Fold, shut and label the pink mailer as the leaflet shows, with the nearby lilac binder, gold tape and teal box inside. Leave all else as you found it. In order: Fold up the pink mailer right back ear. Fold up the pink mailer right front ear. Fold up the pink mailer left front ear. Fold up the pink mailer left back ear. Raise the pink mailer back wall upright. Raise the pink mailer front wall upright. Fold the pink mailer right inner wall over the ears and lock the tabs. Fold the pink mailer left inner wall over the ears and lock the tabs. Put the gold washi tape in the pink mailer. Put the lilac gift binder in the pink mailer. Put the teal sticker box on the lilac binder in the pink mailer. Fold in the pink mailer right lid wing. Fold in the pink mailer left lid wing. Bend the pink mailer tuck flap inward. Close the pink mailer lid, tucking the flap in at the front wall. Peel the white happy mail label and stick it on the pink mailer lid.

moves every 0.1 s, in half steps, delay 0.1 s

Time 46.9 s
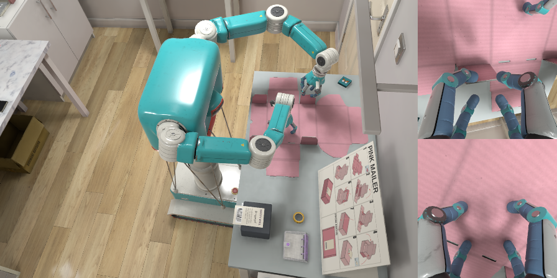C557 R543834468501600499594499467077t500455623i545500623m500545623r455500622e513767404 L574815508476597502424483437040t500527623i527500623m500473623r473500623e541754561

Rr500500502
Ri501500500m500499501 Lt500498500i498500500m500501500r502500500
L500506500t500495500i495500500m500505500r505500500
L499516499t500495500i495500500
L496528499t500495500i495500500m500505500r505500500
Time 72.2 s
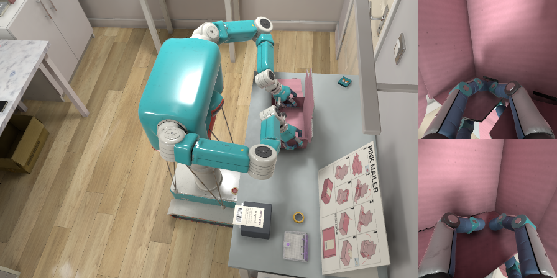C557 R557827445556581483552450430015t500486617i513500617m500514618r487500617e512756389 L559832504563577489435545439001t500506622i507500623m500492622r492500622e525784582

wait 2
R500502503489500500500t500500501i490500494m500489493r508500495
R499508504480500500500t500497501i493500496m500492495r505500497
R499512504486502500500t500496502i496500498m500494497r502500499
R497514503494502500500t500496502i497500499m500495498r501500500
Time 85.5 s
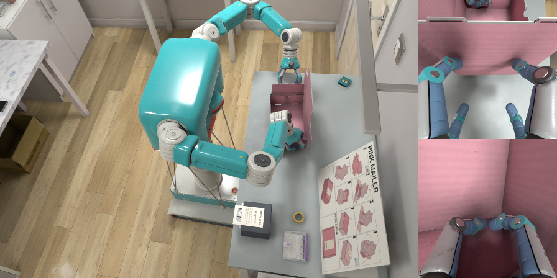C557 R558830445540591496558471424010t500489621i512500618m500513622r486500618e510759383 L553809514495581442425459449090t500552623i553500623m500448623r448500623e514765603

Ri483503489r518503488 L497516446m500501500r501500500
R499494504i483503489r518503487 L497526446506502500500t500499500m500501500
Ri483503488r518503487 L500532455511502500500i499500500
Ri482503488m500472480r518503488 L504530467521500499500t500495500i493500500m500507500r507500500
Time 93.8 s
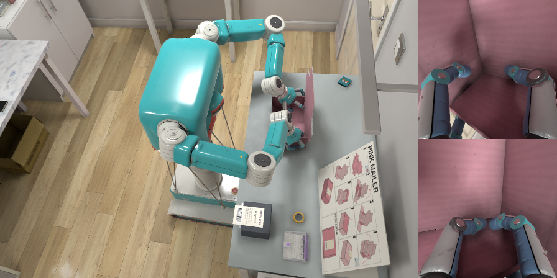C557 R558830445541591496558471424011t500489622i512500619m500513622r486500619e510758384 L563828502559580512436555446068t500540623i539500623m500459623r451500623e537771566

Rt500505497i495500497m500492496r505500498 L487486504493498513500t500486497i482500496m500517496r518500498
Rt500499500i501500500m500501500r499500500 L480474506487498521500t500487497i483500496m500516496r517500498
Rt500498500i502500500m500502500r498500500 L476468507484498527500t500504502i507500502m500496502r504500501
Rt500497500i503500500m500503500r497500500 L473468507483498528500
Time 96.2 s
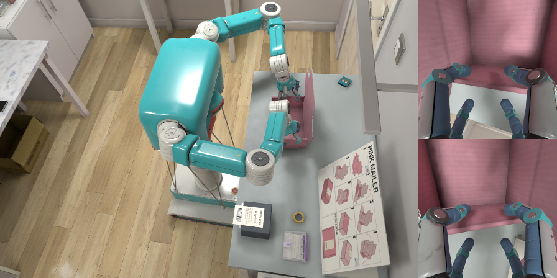C557 R549813445524597500562484423068t500459623i541500623m500540623r459500623e509748379 L554813504524597496425516435068t500542624i540500623m500460623r460500623e534760578

R499484479520496520500 L499482518483502523500m500498500r498500500
R497498477523498520500r499500500 L500498523480502523500i501500500
R497504477524498518500 L500504525479504524500
R497506477524498518500 L500506523480504523500
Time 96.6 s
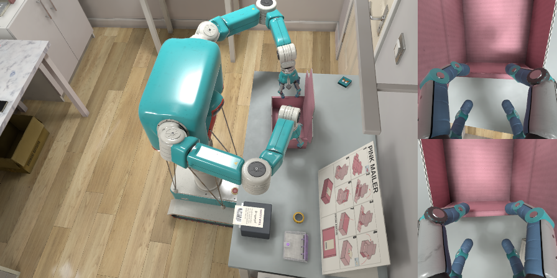C557 R549812442512598514565503424070t500458623i542500623m500541623r458500623e507750373 L553812508509598485424497436070t500542623i541500623m500458623r458500623e531760585

R497510483518498516500 L500510517483502517500
R497514489511498509500 L499514510490500510500
R499510496 L500510506496500504500
R499502499 L499502501
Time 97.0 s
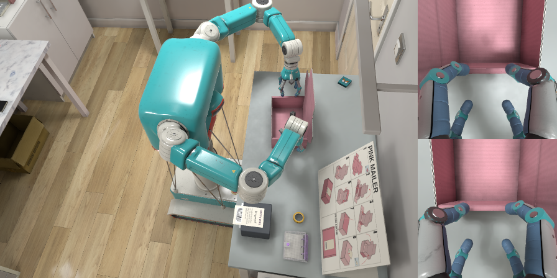C557 R548815439502597526565518426070t500458623i542500623m500541623r458500623e503755367 L553814511498597475424482438071t500542623i542500623m500458623r458500623e527762591

hold
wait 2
R499498501 L499500501
R499500501 L497502503
R499502501 L497504503
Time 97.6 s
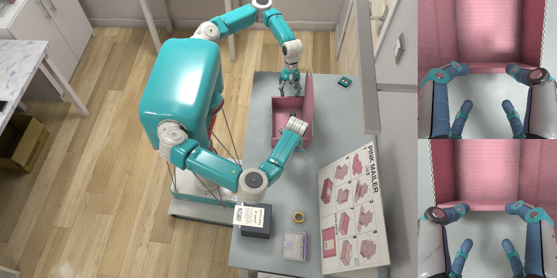C557 R548815439503597526565518426070t500458623i542500623m500541623r458500623e503756367 L554815511498597474424482438071t500542623i542500623m500458623r458500623e526762591

R499504501 L497504503
R499506501 L499508501
R499510501 L499512501
R497516500 L497516500
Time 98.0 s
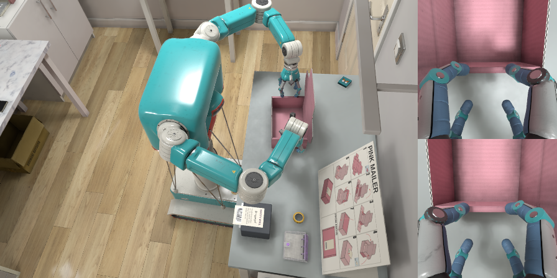C557 R548816439503597526565518426070t500458623i542500623m500541623r458500623e503757368 L553817511498597474424482438071t500542623i542500623m500458623r458500623e526763591

R497522500 L497520500
R499528499 L499526501
R499532499 L499528501i500500502
L499528501t500499500
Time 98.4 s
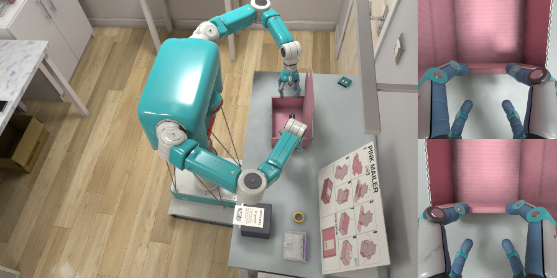C557 R548817439504596528565518426070t500458622i542500622m500541623r458500623e503758367 L553818511500596472423482438071t500543623i542500621m500458623r458500623e525764592

R499530499494500506500t500500501 L499528501506500506500
R499530499 Li500500503
Ri500500502
R499528499 L499524501i500500504
R499516499t500500502 L499514501
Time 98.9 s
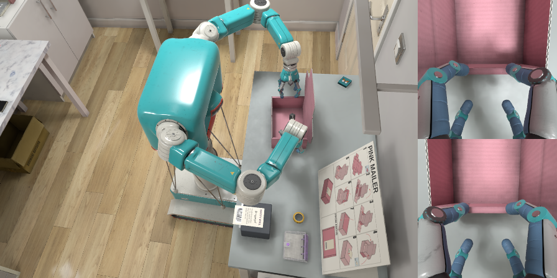C557 R548817439504596529565520427070t500458622i542500622m500541623r458500623e503759367 L553818511500596471423482438071t500543623i542500621m500458623r458500623e525765592

R499504499i500500503 L499500501t500498500
R499492499 L499490501i501500503
R499482499 L499480501t500499500
R500482500t500500499 L500482500
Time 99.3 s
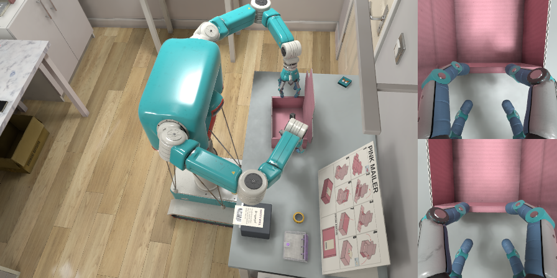C557 R548817439502596527565519426070t500458624i542500624m500541623r458500623e503758367 L553817511499596473424482438070t500541623i542500625m500458623r458500623e525764592

Ri500500499 L497488500t500501500i499500499
L497496500i499500498
R497498500
Ri500500499
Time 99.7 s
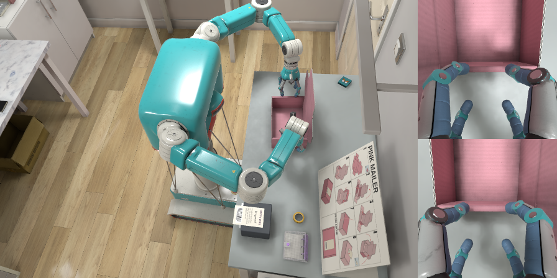C557 R548815439502597526565518426070t500458623i542500624m500541623r458500623e503756368 L553815511498597474424482438070t500542623i542500624m500458623r458500623e526763591

R499496496t500504500i495500500m500496501r504500500 L499496501t500496500i495500499m500504500r504500500
R500492477499500499500t500505500i495500500m500495501r505500500 L499490513t500488500i488500500m500512500r512500500
R500488455496500499500t500505500i495500500m500495500r505500500 L501484527t500488500i488500500m500512500r512500500
R502484428493500499500t500509498i488500497m500488497r512500497 L501478541t500488500i488500500m500512500r512500500
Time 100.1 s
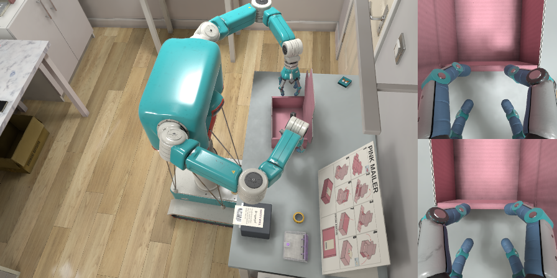C557 R548814435502597525565517426063t500461623i539500624m500538624r461500623e502755365 L554814513498597474424482438058t500535623i535500623m500464623r464500624e525761593

R502482408493500499500t500501500i498500500m500498500r502500500 L501472550t500496499i494500499m500505499r506500499
R503484401493500499500m500501500 L503474545t500485494i478500491m500522491r522500491
R502486402490500499500t500497501i504500501 L501480533t500496500i496500500m500505500r505500500
R502492400490500499500t500499500 L501490518t500489496i485500494m500516494r516500494
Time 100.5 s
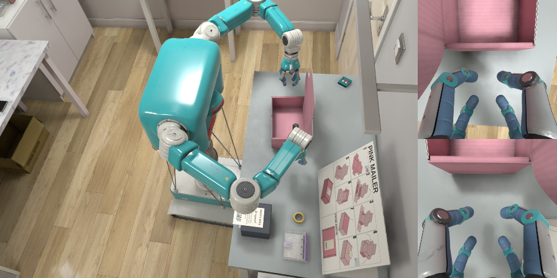C557 R549811416503598520565513425057t500464623i535500623m500534623r465500623e494752355 L554809522498597474424482438029t500522620i519500620m500480620r480500620e520757599

R502496400492500497500 Lt500503503i506500504m500494504r494500504
R500500398492500497500 Lt500495498i492500497m500508497r509500497
R502502400490500499500 Lt500505503i508500504m500492504r492500504
R502504400490502499500e469490474 Lt500504502
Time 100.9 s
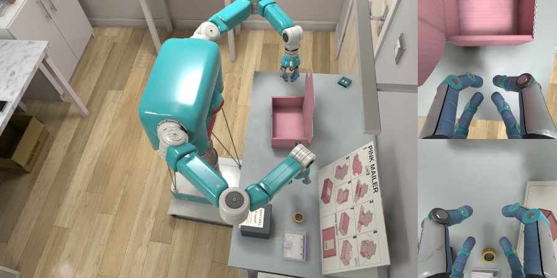C557 R549810397504599514565508425059t500464623i536500623m500536623r464500623e487750348 L555808524498597474424482438024t500520621i518500621m500482621r482500621e519756600

R502506400490502499500e468488476
R502514402492500497500 Lr496500501
R500524412492500497500
R500534435493500499500
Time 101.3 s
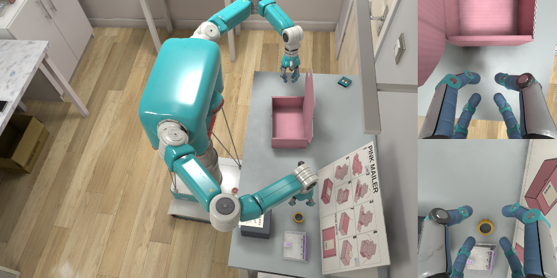C557 R549812375506600508565502424059t500464623i536500623m500536623r464500623e480749343 L555808524498597474424482438033t500523623i523500623m500477623r477500623e519756600

R500534458494500500500
R499522479
hold
hold
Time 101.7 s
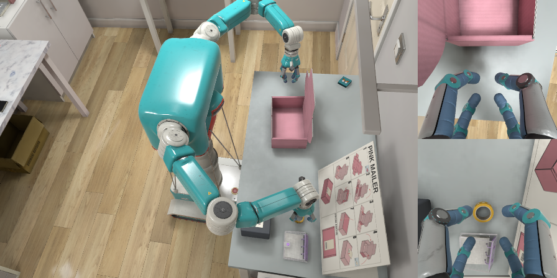C557 R549819364505600504565499424059t500464623i536500623m500536623r464500623e478751341 L555809524498597474424482438034t500524623i523500623m500476623r476500623e519756600

hold
hold
R496516501
R494536503
R493548501
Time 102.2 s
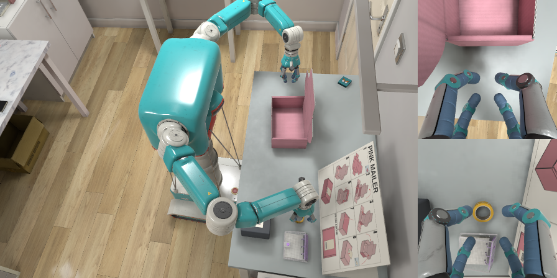C557 R549820364506600504565499424059t500464623i536500623m500536623r464500623e478752341 L555808524498597474424482438034t500524623i523500623m500476623r476500623e519756600

R494548500
R496544501
R497536500
R497520500
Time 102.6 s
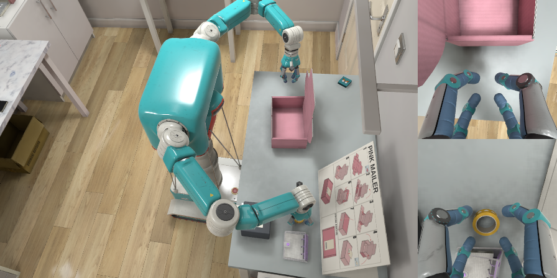C557 R548831365506600504565499424059t500464623i536500623m500536623r464500623e479757342 L555808524498597474424482438034t500524623i523500623m500476623r476500623e519756600

hold
hold
Rt500504500i496500500m500496500r504500500
Rt500512500i488500500m500489500r512500500
Rt500512500i488500500m500489500
